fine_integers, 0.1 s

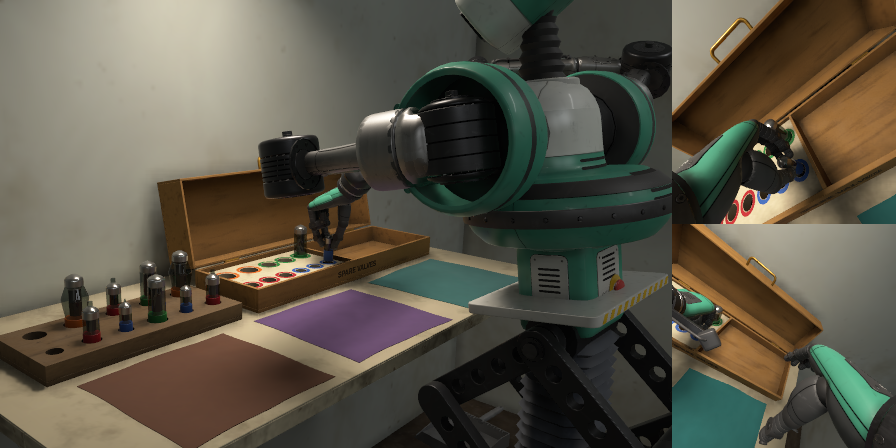R 459 -305 1039, 0 0 -100, 100 0 0, 96, tips 15 -12 123, 21 106 124, 4 106 125, -13 107 122, -28 104 102. L 556 -86 867, 7 1 -100, -100 -5 -7, 11, tips 16 -34 125, 24 -60 125, 6 -61 125, -10 -43 56, -22 -42 51. Base. Camera -399 932 1209, 66 -72 -21, -73 -68 2
45910,-30519,103927,-22216,-22205,-1,9600,1494,-1203,12306,2112,10563,12425,394,10632,12533,-1255,10667,12163,-2816,10435,10223,55632,-8556,86743,-22434,21239,-643,1141,1557,-3362,12488,2417,-5955,12489,606,-6051,12527,-1013,-4323,5591,-2167,-4156,5129,0,0,0

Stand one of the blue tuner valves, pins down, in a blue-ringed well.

45910,-30508,103929,-22218,-22208,0,9600,1492,-1200,12307,2113,10562,12425,393,10631,12533,-1256,10666,12164,-2816,10434,10224,55586,-8536,85948,-22439,21236,-638,0,1735,-4839,12051,2276,-5256,12241,578,-5319,12232,-1026,-4354,5564,-2109,-4070,5221,11,-10,-1
